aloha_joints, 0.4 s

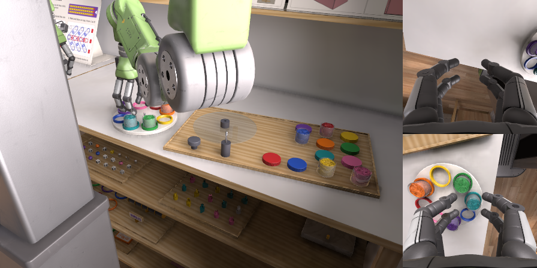R joints -55 2 54 53 127 138 1, 347 189 886, 0 1 -100, -100 -2 0, 45, tips 18 -31 147, 18 31 147, -18 30 147, -18 -31 147. L joints 50 -27 89 49 57 -145 111, 328 496 934, 0 0 -100, 23 -97 0, 40, tips 18 28 147, 18 -28 147, -18 -28 146, -18 28 147. Torso joints 722. Base. Camera -256 -385 1277, 74 43 -52, 51 -86 1
[0.874, -0.475, 1.555, 0.861, 0.999, -2.525, 1.934, 0.32, 0.018, 0.028, 0.147, 0.018, -0.028, 0.147, -0.018, -0.028, 0.146, -0.018, 0.028, 0.147, -0.963, 0.036, 0.936, 0.924, 2.224, 2.417, 0.020, 0.36, 0.018, -0.031, 0.147, 0.018, 0.031, 0.147, -0.018, 0.030, 0.147, -0.018, -0.031, 0.147, 0.722, 0.000, 0.000, 0.000]

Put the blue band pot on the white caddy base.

[0.875, -0.474, 1.553, 0.860, 0.999, -2.524, 1.933, 0.32, 0.018, 0.029, 0.147, 0.018, -0.027, 0.147, -0.018, -0.028, 0.146, -0.018, 0.029, 0.147, -0.786, -0.173, 1.128, 0.997, 2.120, 2.547, -0.126, 0.36, 0.018, -0.031, 0.147, 0.018, 0.032, 0.146, -0.018, 0.031, 0.146, -0.018, -0.032, 0.146, 0.722, 0.000, 0.000, 0.000]
